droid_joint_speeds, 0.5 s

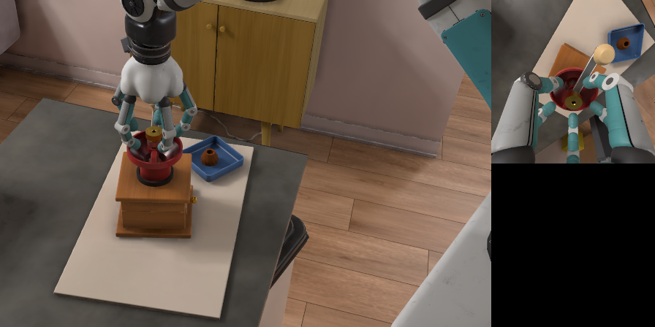R joints -5 42 82 0 56 171, 685 51 202, 0 0 -100, -97 -24 0, 62, tips 0 -39 146, 37 -12 147, 23 31 146, -22 31 147, -38 -12 146. Torso joints 863. Camera 68 660 868, 43 -63 -65, -78 -62 7

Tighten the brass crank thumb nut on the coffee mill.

[0.00, -0.33, 0.23, -0.01, -0.08, -0.06, 0.56, 0.000, 0.000, 0.000, 0.000, 0.000, 0.000, 0.000, 0.000, 0.000, 0.000, 0.000, 0.000, 0.000, 0.000, 0.000, 0.000]
